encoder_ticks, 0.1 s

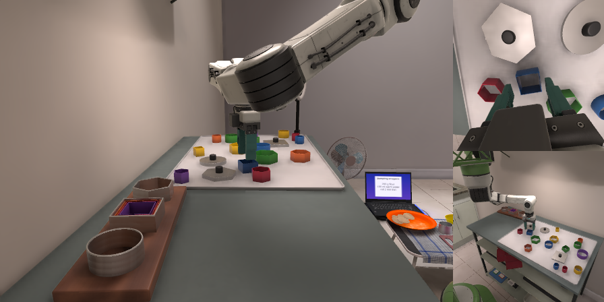R joints -58 65 100 121 -64 -94 -96, 655 -44 59, 0 0 -100, 54 -84 0, 59. Torso joints 435. Base. Camera 445 818 289, 29 -92 -25, -96 -29 -3
1387,2792,3187,3423,1322,974,951,59,435,0,0,2048

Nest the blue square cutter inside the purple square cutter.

1387,2792,3188,3425,1322,973,949,59,435,0,-1,2048
